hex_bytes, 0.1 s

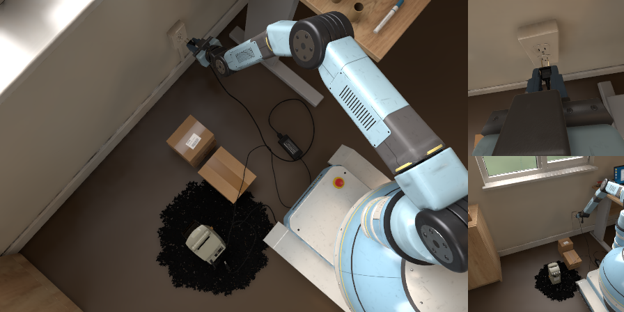R -120 1372 608, -60 60 53, 66 0 75, 20. Camera 1764, 2 99 14, 100 -2 0

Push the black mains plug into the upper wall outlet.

8287FC835800800800FFC
